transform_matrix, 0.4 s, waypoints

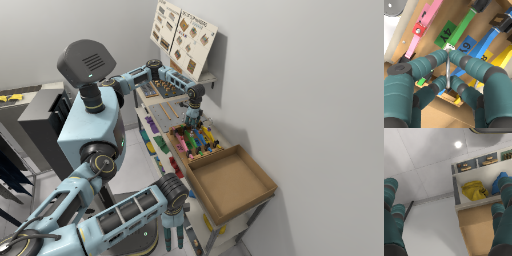R 290 -376 214, 0 0 -100, 0 100 0, 112, tips 19 -66 131, 19 66 131, -19 66 131, -19 -66 131. L 473 158 166, -3 0 -100, 64 77 -2, 0, tips 18 8 130, 19 -8 131, -19 -6 130, -19 7 131. Base. Camera 260 -618 874, 20 71 -67, 98 -20 7
right matrix: -1.000 -0.001 -0.002 0.290 -0.001 1.000 0.001 -0.376 0.002 0.001 -1.000 0.214; gripper: 0.112; thumb: 0.019 -0.066 0.131; index: 0.019 0.066 0.131; middle: -0.019 0.066 0.131; ring: -0.019 -0.066 0.131
left matrix: -0.772 0.635 -0.026 0.473 0.636 0.772 -0.002 0.158 0.019 -0.018 -1.000 0.166; gripper: 0.000; thumb: 0.018 0.008 0.130; index: 0.019 -0.008 0.131; middle: -0.019 -0.006 0.130; ring: -0.019 0.007 0.131
base: 0.000 0.000 0.000

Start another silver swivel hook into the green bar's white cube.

right matrix: -1.000 -0.001 -0.001 0.290 -0.001 1.000 0.001 -0.375 0.001 0.001 -1.000 0.214
left matrix: 0.089 0.996 -0.008 0.474 0.996 -0.089 -0.002 0.157 -0.002 -0.008 -1.000 0.166; thumb: 0.018 -0.002 0.126; index: 0.019 0.011 0.121; middle: -0.019 0.011 0.121; ring: -0.019 -0.010 0.122
